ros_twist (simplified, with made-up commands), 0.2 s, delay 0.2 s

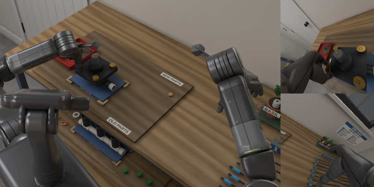R 543 -99 331, 0 0 -100, 100 0 0, 96, tips 15 -12 123, 21 106 124, 4 106 125, -13 107 122, -28 104 102. L 393 524 115, 0 0 -100, -57 -82 0, 9, tips 15 -30 124, 16 -63 125, 7 -45 63, -10 -43 56, -22 -42 51. Base. Camera -89 -452 1061, 44 53 -72, 77 -64 0

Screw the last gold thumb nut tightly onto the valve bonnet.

right_twist: {linear: {x: 0.000, y: 0.000, z: 0.000}, angular: {x: 0.00, y: 0.00, z: 0.00}}
right_gripper: {position: 0.096}
right_thumb: {thumb_x: 0.000, thumb_y: 0.000, thumb_z: 0.000}
right_index: {index_x: 0.000, index_y: 0.000, index_z: 0.000}
right_middle: {middle_x: 0.000, middle_y: 0.000, middle_z: 0.000}
right_ring: {ring_x: 0.000, ring_y: 0.000, ring_z: 0.000}
right_little: {little_x: 0.000, little_y: 0.000, little_z: 0.000}
left_twist: {linear: {x: -0.002, y: -0.002, z: -0.002}, angular: {x: 0.00, y: 0.00, z: 0.02}}
left_gripper: {position: 0.000}
left_thumb: {thumb_x: 0.002, thumb_y: 0.006, thumb_z: 0.000}
left_index: {index_x: -0.001, index_y: -0.011, index_z: 0.000}
left_middle: {middle_x: 0.000, middle_y: 0.000, middle_z: 0.000}
left_ring: {ring_x: 0.000, ring_y: 0.000, ring_z: 0.000}
left_little: {little_x: 0.000, little_y: 0.000, little_z: 0.000}
cmd_vel: {linear: {x: 0.000, y: 0.000}, angular: {z: 0.00}}
